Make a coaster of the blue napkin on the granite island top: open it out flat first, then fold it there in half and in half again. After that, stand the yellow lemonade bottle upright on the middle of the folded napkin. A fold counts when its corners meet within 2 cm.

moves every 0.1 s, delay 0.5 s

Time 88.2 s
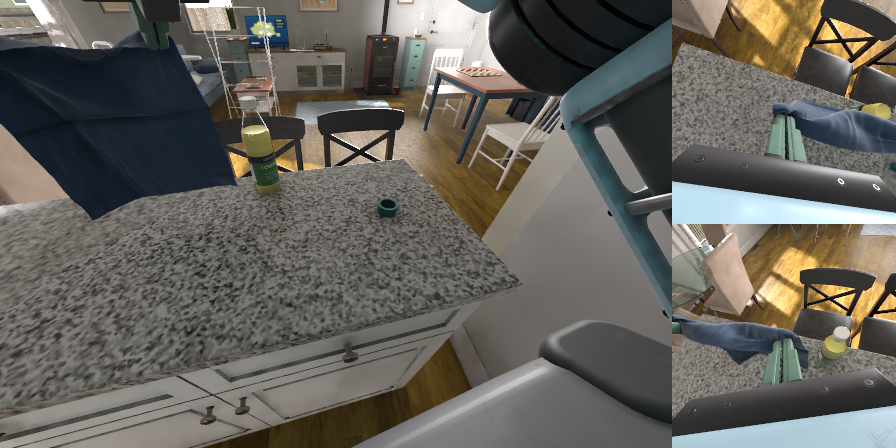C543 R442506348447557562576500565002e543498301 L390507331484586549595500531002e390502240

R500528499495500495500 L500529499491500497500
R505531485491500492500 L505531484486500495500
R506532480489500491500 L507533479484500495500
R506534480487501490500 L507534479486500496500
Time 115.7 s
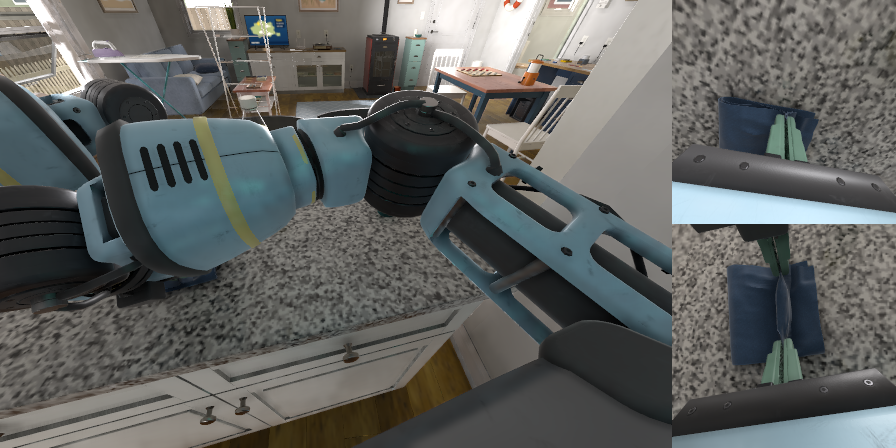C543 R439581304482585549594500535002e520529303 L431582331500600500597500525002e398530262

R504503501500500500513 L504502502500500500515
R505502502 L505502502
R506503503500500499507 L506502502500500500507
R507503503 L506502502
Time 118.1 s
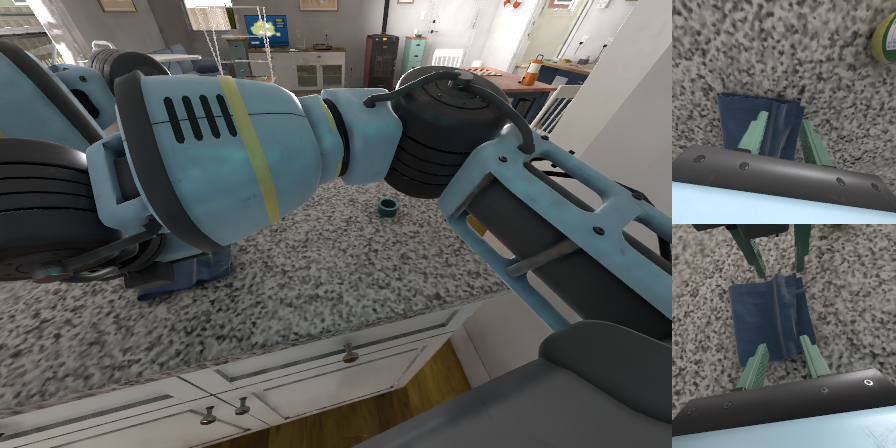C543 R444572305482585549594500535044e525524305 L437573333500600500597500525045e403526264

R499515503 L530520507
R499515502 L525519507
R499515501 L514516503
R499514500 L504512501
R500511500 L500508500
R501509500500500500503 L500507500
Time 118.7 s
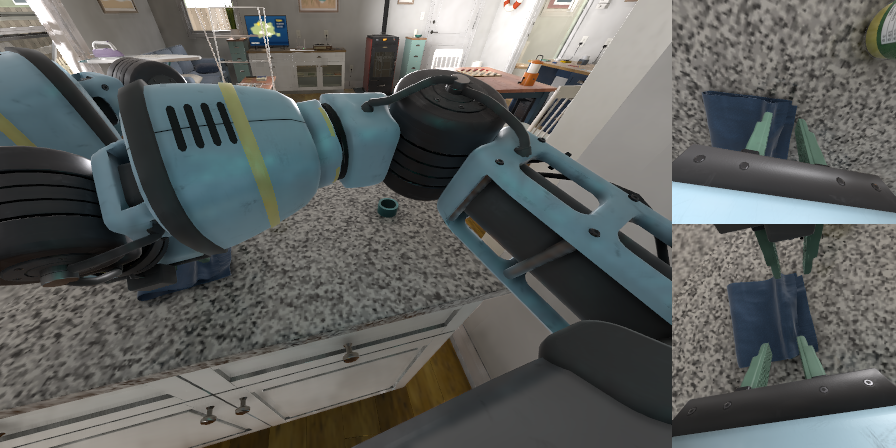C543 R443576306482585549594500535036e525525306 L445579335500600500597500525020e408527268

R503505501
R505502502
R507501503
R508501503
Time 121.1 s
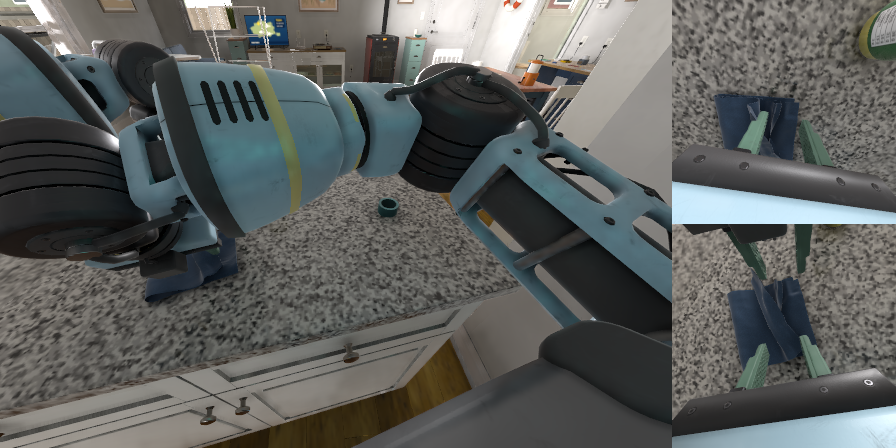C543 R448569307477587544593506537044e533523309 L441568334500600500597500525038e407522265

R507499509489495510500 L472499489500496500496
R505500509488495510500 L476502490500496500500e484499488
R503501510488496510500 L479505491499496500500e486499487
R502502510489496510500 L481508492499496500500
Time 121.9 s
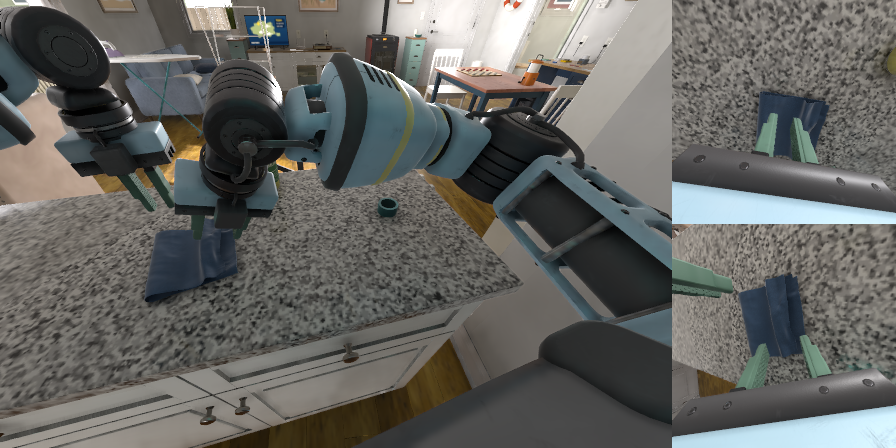C543 R455567314446584507579547539044e557538318 L422565326500600500593500536020e394521256

R500500501
hold
hold
R496503499502502501500 L511503502502501494506
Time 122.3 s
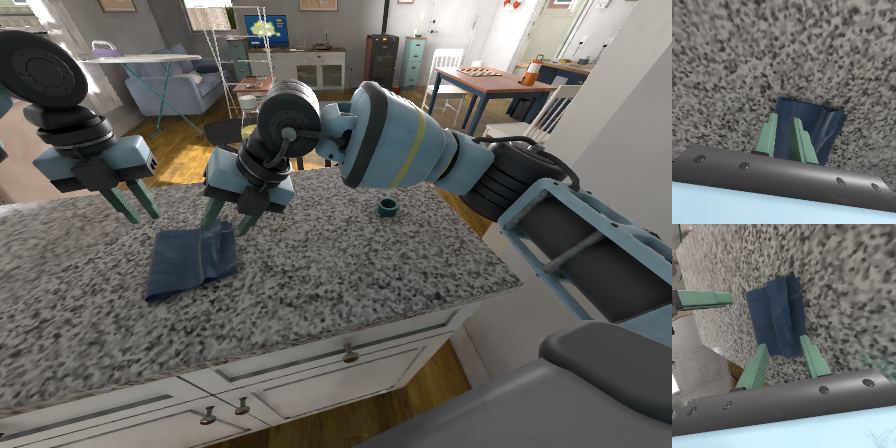C543 R455568318435576491569563534044e564548319 L416570324500600500591500541020e389524252

R492505498504503502500 L524505504505501488512
R489507496505504502500 L531507504506501486500
R488507497505504502500 L533507505507502486500
R489508497505504502500 L530509505507502486500e493514496
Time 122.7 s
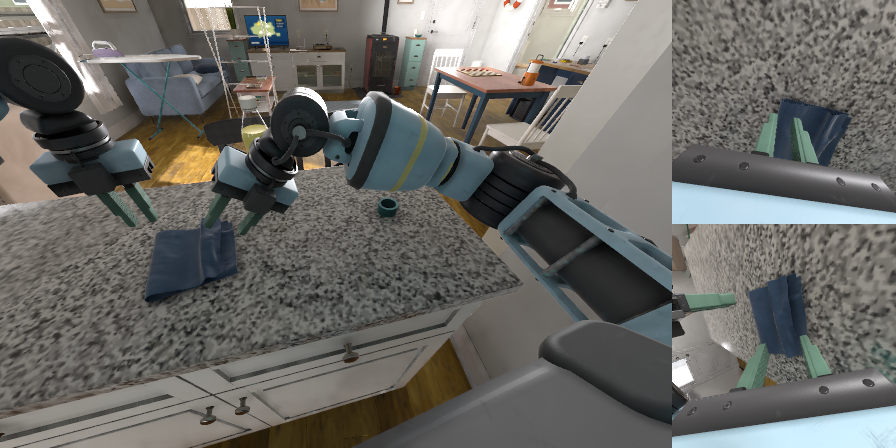C543 R455568318435575490569564534044e564549319 L416570324501600500591499541020e389524252

R491510498504504502500 L525510504506501486500e493513496
R494513498 L517512502503501491500
R496515498501501501500 L512515502
R497515499 L509515502
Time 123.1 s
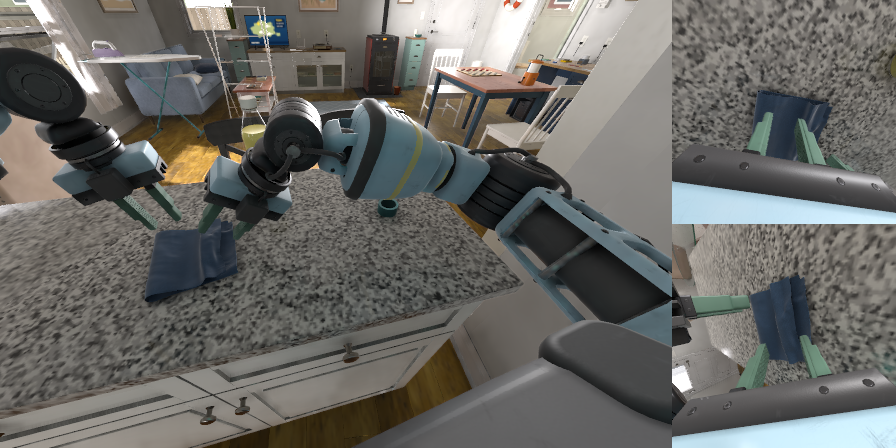C543 R450571316432573499569564535044e562550319 L430573326521597509590477538032e386529251

R498512499e499502500 L505514501500500500489
R498507499 L501508500
R500503499500500499503 L498504499500500500489
R500503500500500499503 L497502499
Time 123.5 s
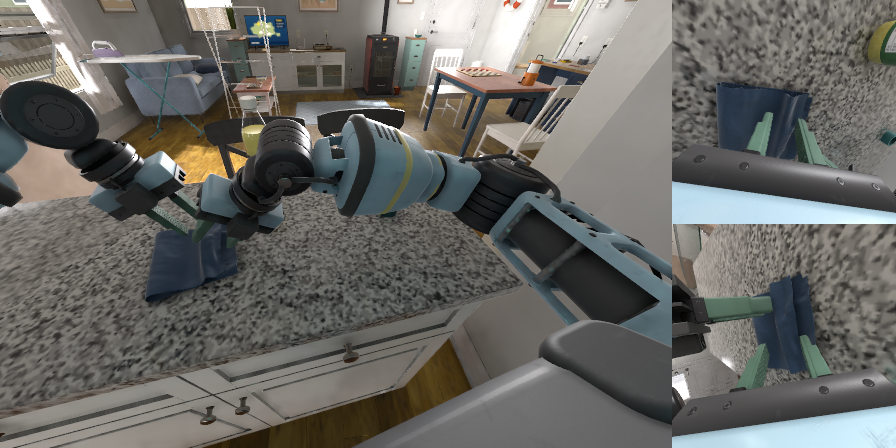C543 R448576316431572504568564534044e561552318 L436578327532594513587466536032e385534251

L496502499500500500494
L497501499500500500494
L497500499
hold
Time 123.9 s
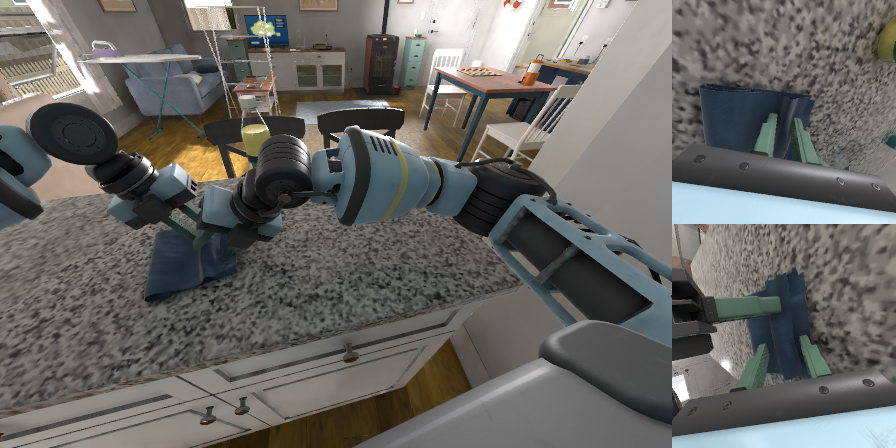C543 R447578315431572504568564535046e561552318 L437582327532594513587466536011e385536251

L500500500
L503499502
L506498503
R500503500499500500500 L508497504
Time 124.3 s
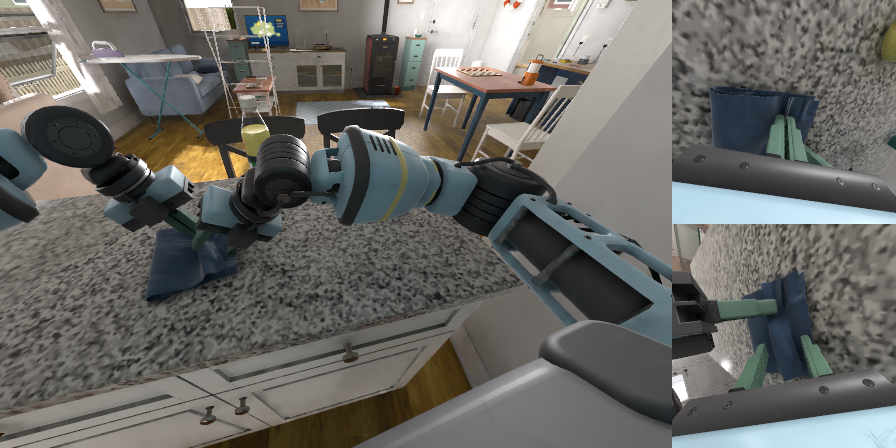C543 R447578315431572504568564535046e561552318 L436582326532594513587466536003e384536250

L509498504
L506499503
hold
hold
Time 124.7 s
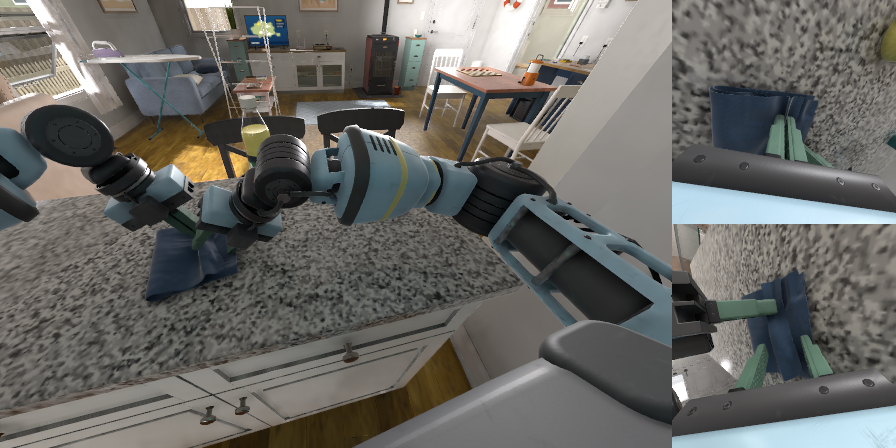C543 R447578315431572504568564535046e561552318 L437581327532594513587466536003e385536251

hold
hold
hold
hold
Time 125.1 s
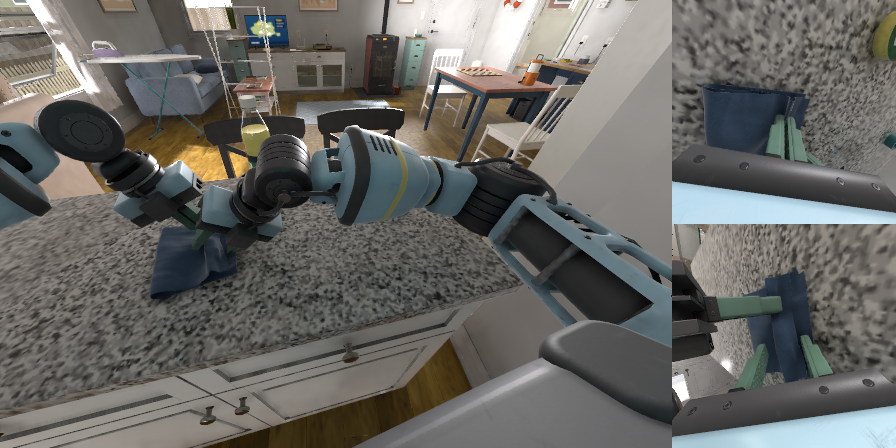C543 R447578315430572504568564535047e561552318 L439581328532594513587466536003e386536253

R507497502
R514490505
R523485508 L500500500499499503500
R529485508 L500500500498499506500
R534487510 L501500500497500508500
R536490510 L500502500496500508500e510489509
R534493508 L500503500495499510500
R530495507 L500503500495499513500
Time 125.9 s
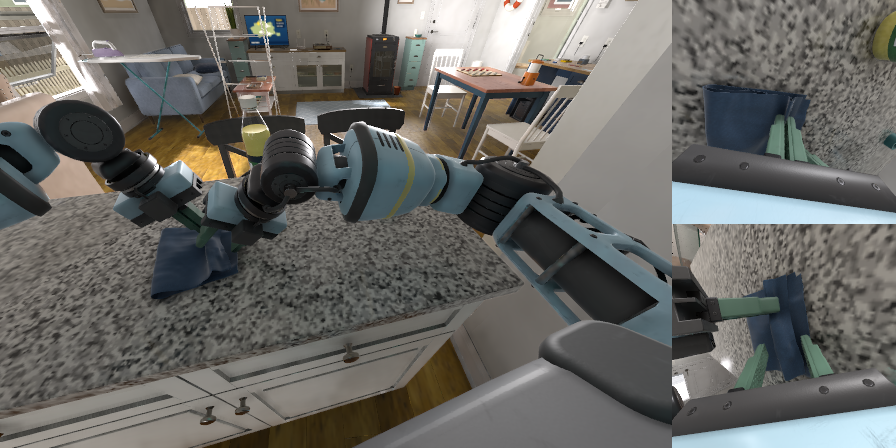C543 R453575317431572504568564534047e566551319 L439581328530595513587467536003e387535253

R525497506 L500504500494499514500
R518497504 L500504500494499513500
R509499502 L500506500497500508500
L500507500499500503506
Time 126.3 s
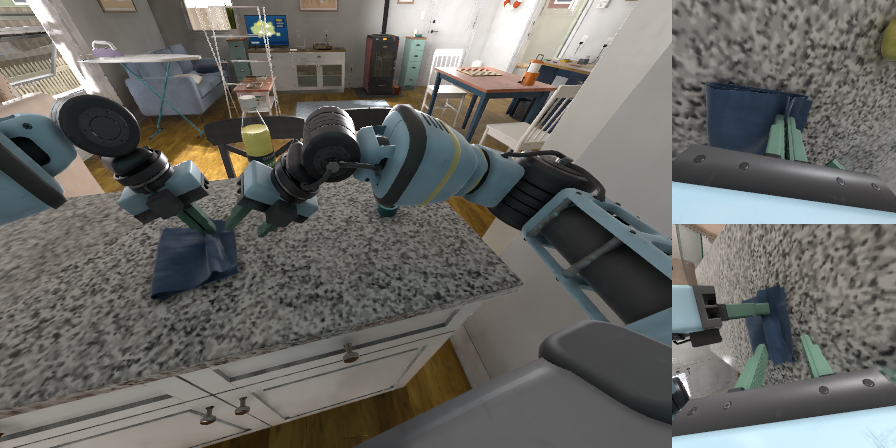C543 R466571321430572504568564534047e580550317 L439582328520598508590478538003e391532257

L500507500
L501505501500500500507
L504502501
L505501501500500500508
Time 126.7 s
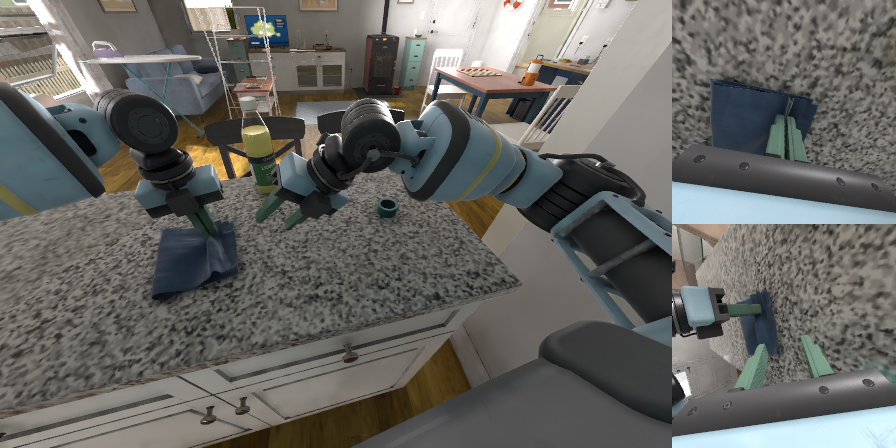C543 R475570323431572504568564534047e587550316 L439583328501600500592499540003e398529262

L506501502
L505501503500500499507
L505501503
L505501502500500500507
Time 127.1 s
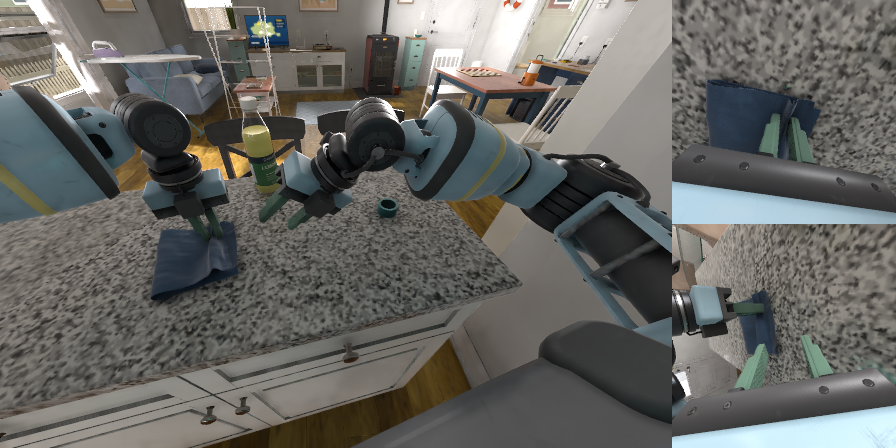C543 R475570323431572504568564534047e587550316 L440585328500600500592500540014e399530263

L505501502
hold
hold
R500499500 L501499500
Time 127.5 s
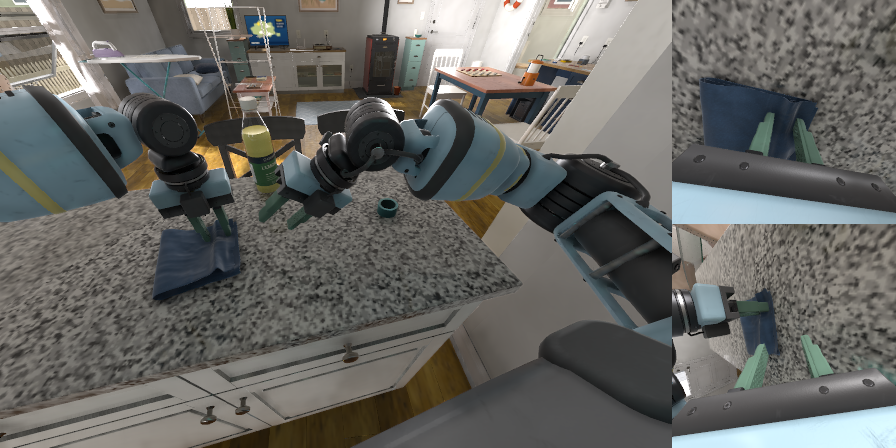C543 R475570323431572504569564534047e587550316 L442585329500600500592500540029e401530264

L501489500
L500478500
L500470500e503483497
L500470500
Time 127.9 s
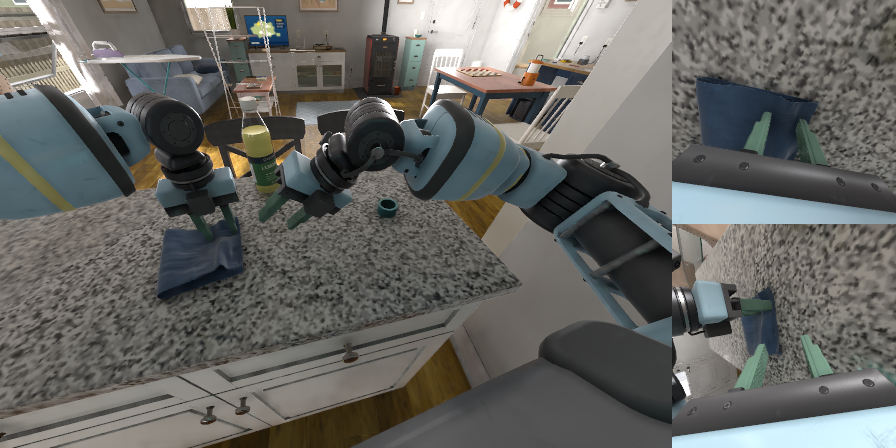C543 R475570323431572504568564534047e587550316 L443585330500600500592500540036e402530265

L500481500
L500493500
hold
hold
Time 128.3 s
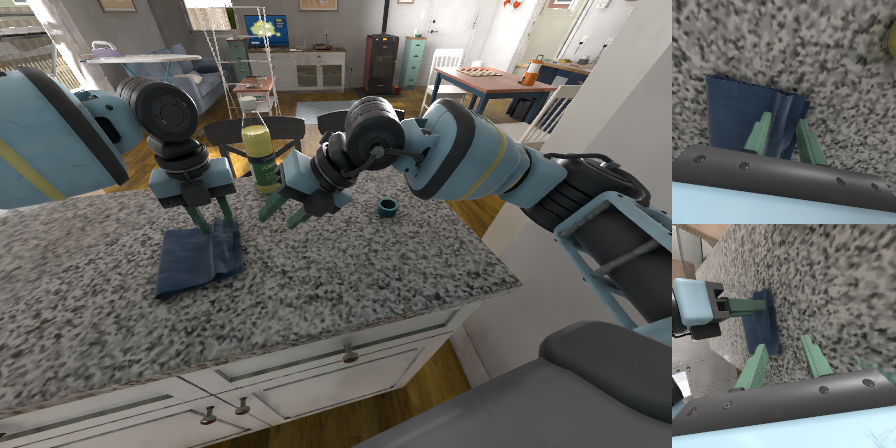C543 R476569323431572504569564534047e587550316 L443576329500600500592500540036e403526264

R501503503506497498508
R502506505512493496517
R502507507515492496500
R502508508515492496509
R503509509515492495500
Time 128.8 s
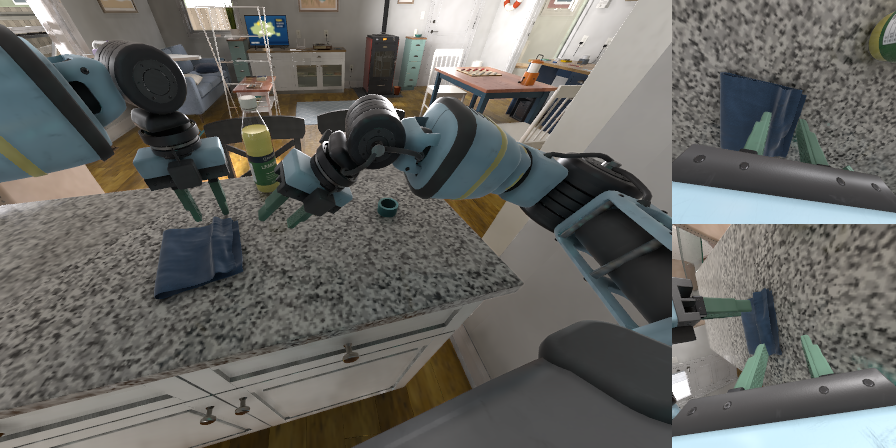C543 R476569323431572504569564534047e587550316 L443571329500600500592500540036e404523264

R502509510514492495510
R502510510514492496500
R503510510515493496509
R503510509515493496500
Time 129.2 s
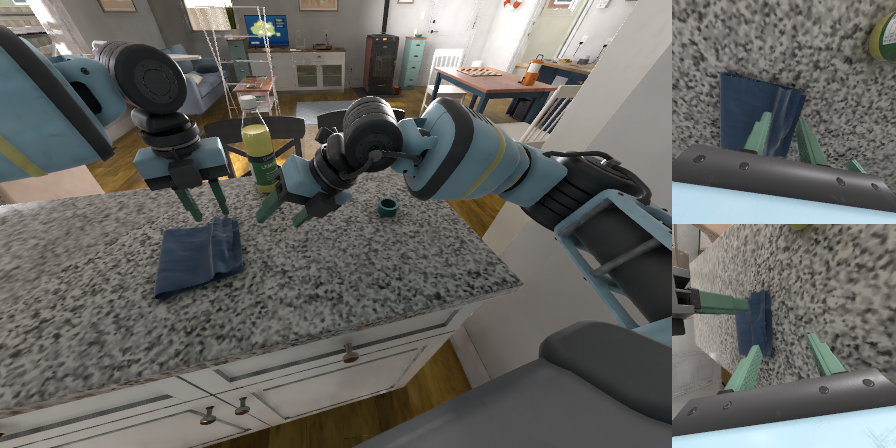C543 R476571325434574510567554551071e587549316 L443571329500600500592500540036e404523264

R502509509514492495509
R502508509514492495500e501496500
R502507508515492496509
R502506506515492496500
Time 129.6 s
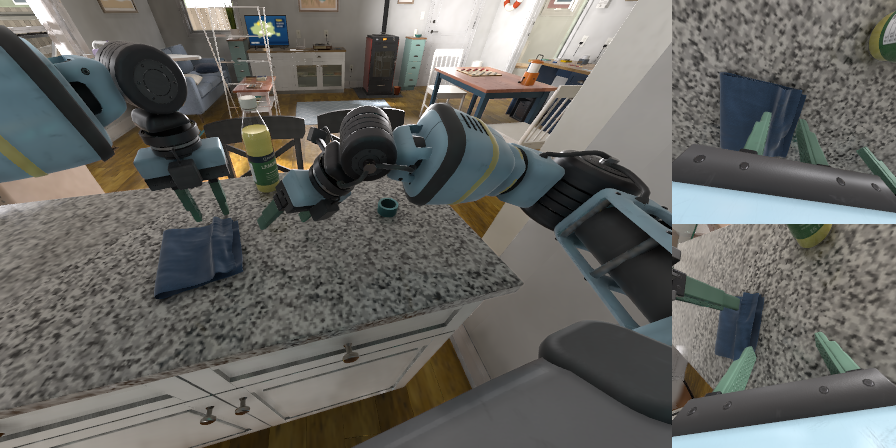C543 R477575329437575518563536569090e587549316 L443571329500600500592500540036e404523264

R502505505513493496500
R501503503508496497500
hold
hold
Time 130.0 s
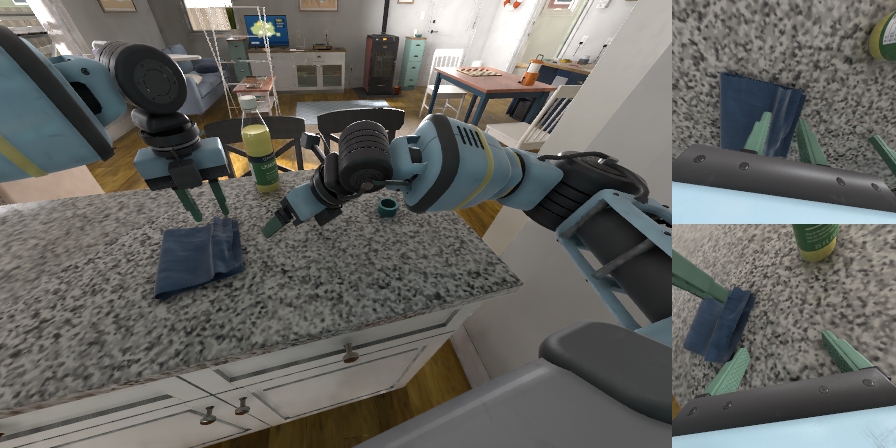C543 R478579333439574529555513583110e588548316 L443571329500600500592500540036e404523264

hold
L498505505498500504514
L495510510496499509528
L494514511495499511500
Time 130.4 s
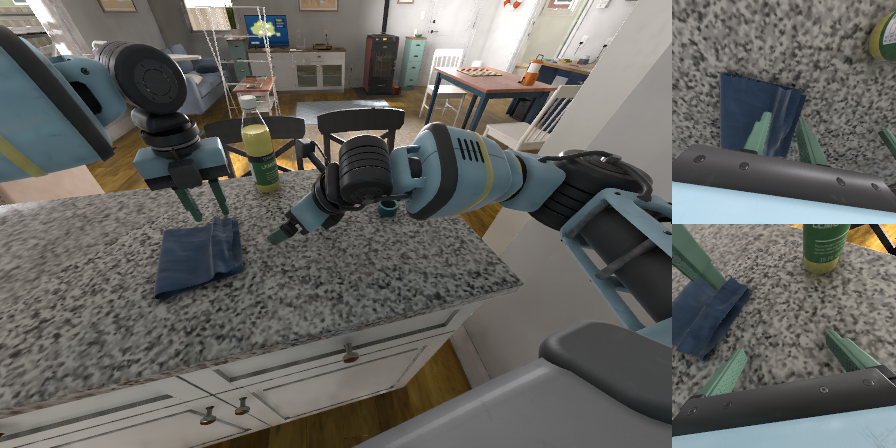C543 R479581335440573534549500587110e588548316 L443571329500600500592500540036e404523264

L495514510495499510500
L496515506497499506500
L498515502
L498513500
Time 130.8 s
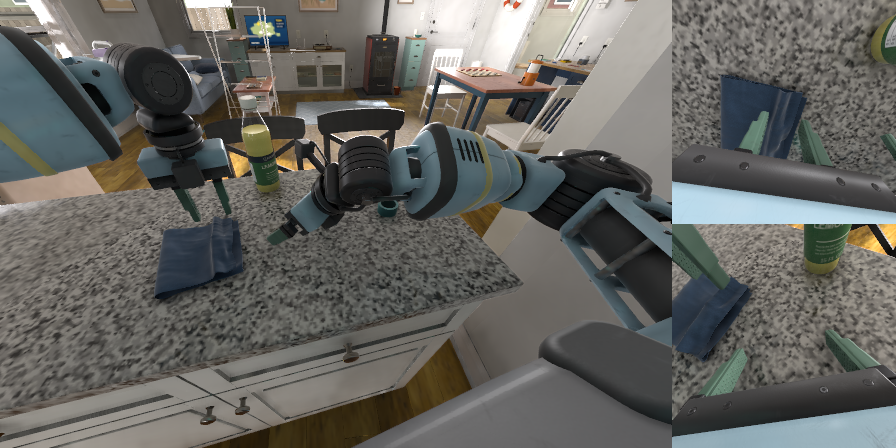C543 R479581335440573534549500587110e588548316 L442573331494600497591507541057e408523266

L498509500
L497504499
L496501498
L495500498
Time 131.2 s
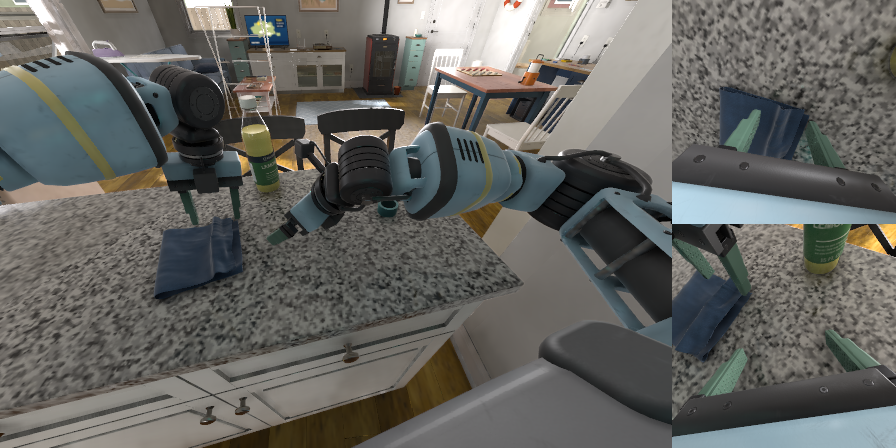C543 R479581335440573534549500587110e588548316 L441581334484598492589517541064e414526270

L495499499
L496496499
L497493499e499494498
L498492499e500492498
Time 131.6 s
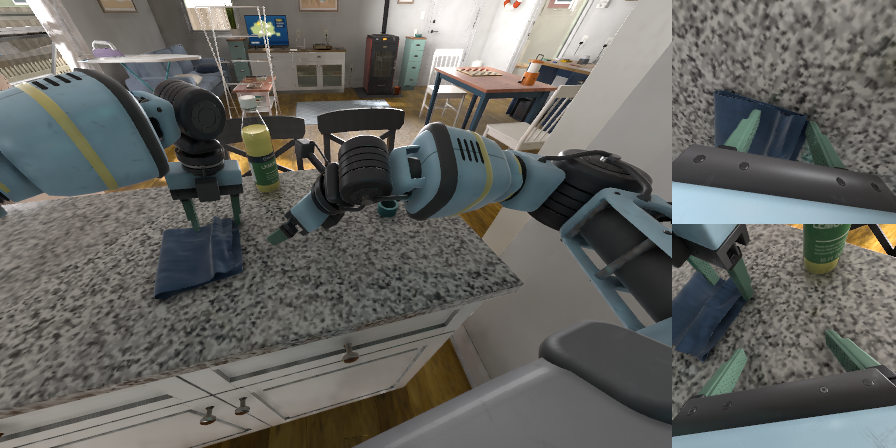C543 R479581335440573534549500587110e588548316 L439582334484599493589517541064e412528270

L498492499
L498494499
L498495499
hold
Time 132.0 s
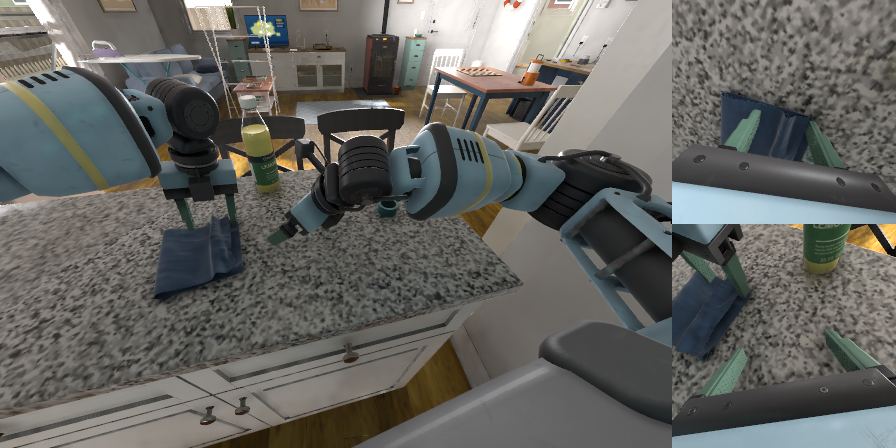C543 R479581335440573534549500587110e588548316 L438580333485599493589517541064e411526269

hold
hold
L498503499502503495500
L496506498505506490500
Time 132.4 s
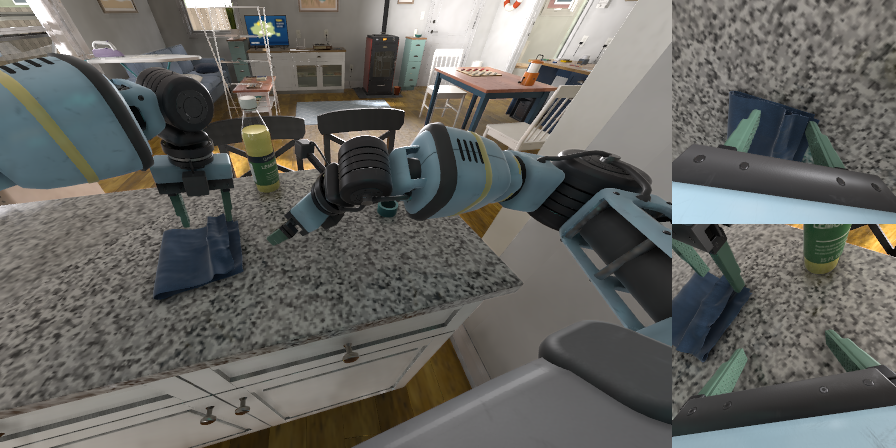C543 R479581335440573534549500587110e588548316 L437578333485599493589517541064e411525268

L494507498505504489500
L495507498503502492500
L496505499502500496500
L495505498
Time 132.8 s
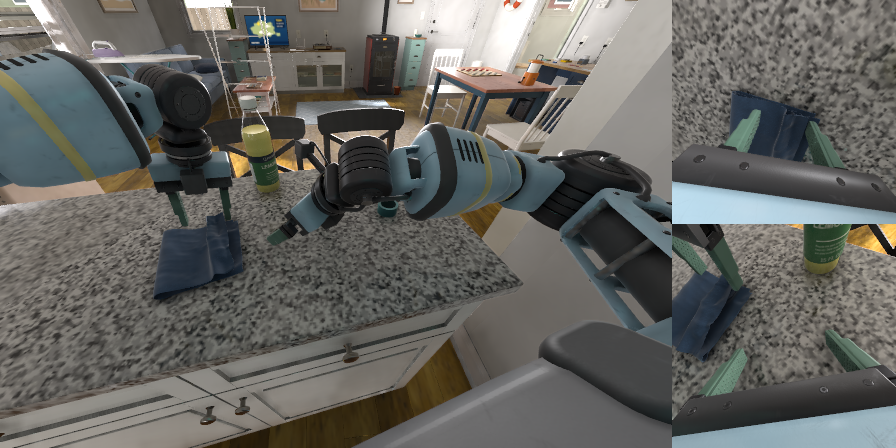C543 R479581335440573534549500587110e587548316 L436578333487599494591514540064e409525267

L494505498
L494505498
L496503499
hold
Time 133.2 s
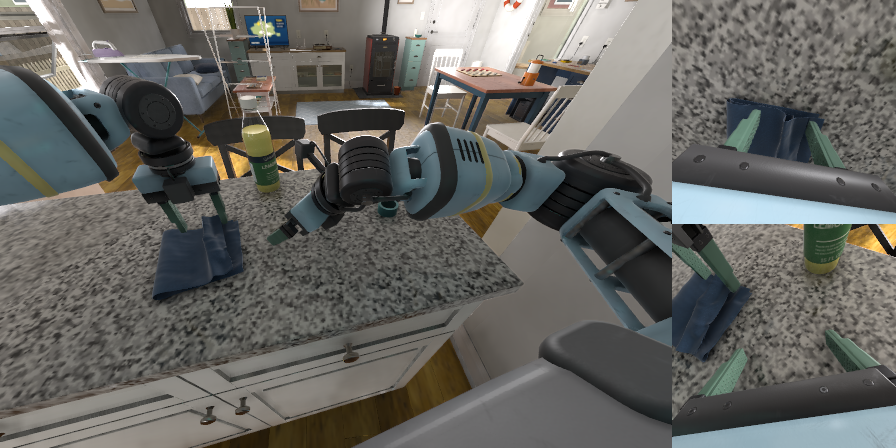C543 R479581335440573534549500587110e588548316 L434581332499600500593501537064e400528263

hold
L501501501500498500500
L501501501499495501500
L499499500497493505500
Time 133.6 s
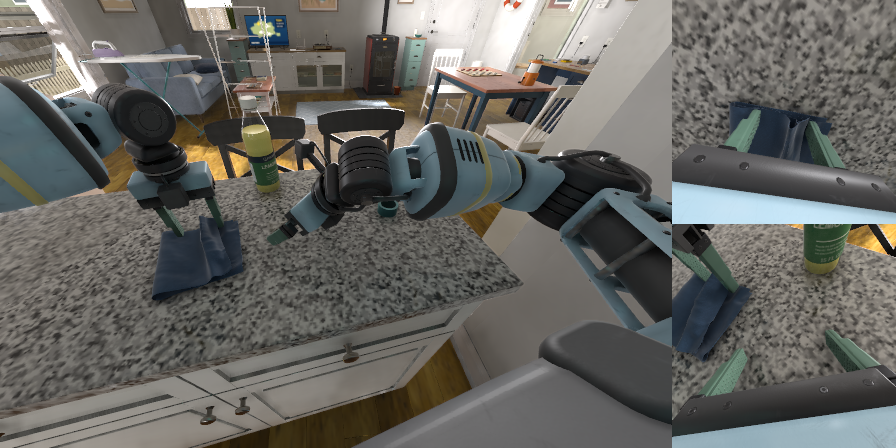C543 R479581335440573534549500587110e588548316 L432583331499600500593501537064e399529262

L497495498496493509495
L498491497495493511500
L498490496494493512496
L497491497493496511500
L496492497494498510495e519490508
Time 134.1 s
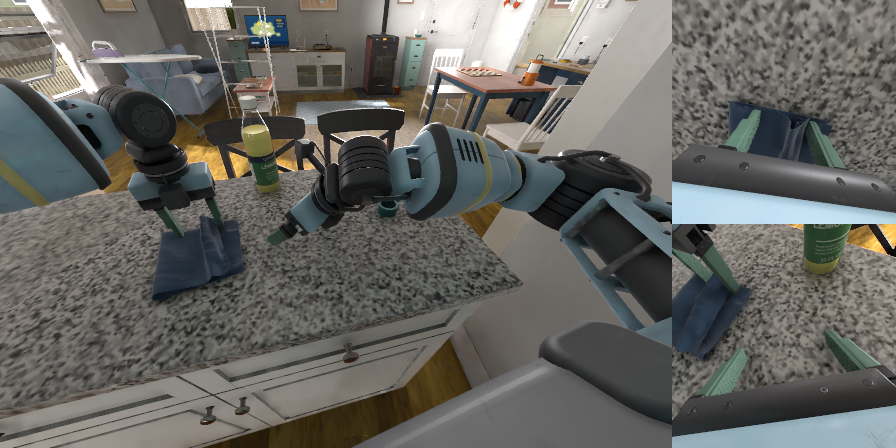C543 R479581335440573534549500587110e588548316 L432583331496600498590505543064e401529263

L495494497495500509500e514491504
L494494497496500507500e508497502
L496497497e502501501
hold
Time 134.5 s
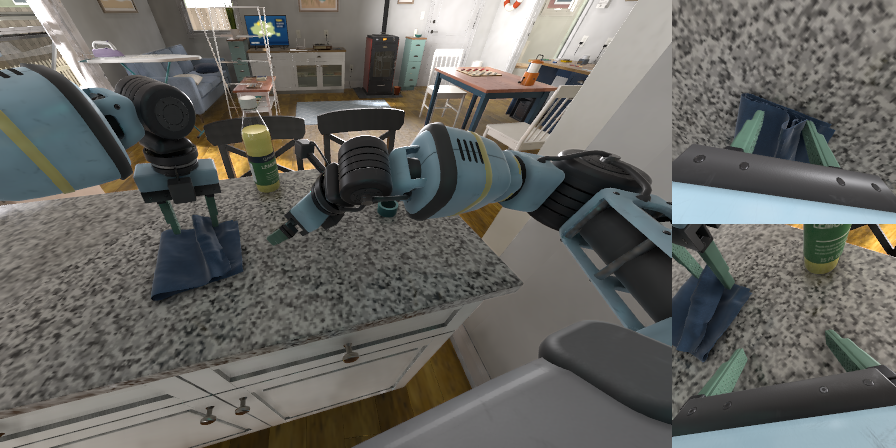C543 R479581335440573534549500587110e588548316 L431579330482598490584521549055e408525267

hold
hold
R490500500500493501500
R480499500501486501500
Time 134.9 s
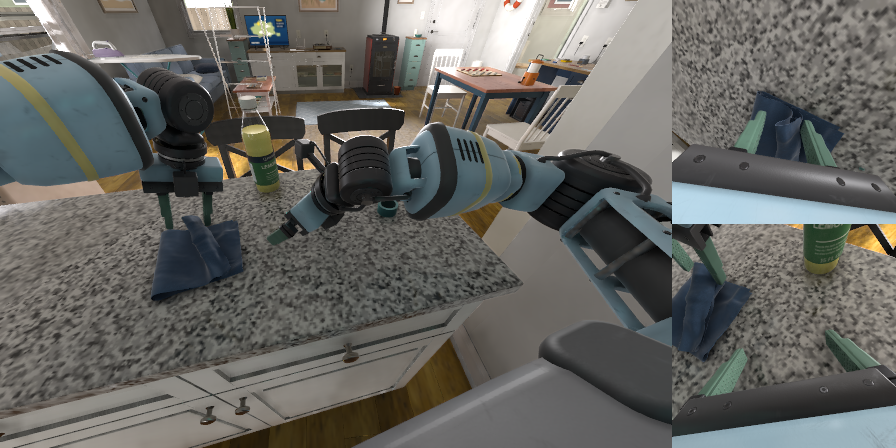C543 R479581335440573534549500587110e588548316 L429576329471594483581534548050e412523268

R473499499501483501500
R472498498500483501500
R474499498500483501500e480496504
R480499499500485501500e485477503
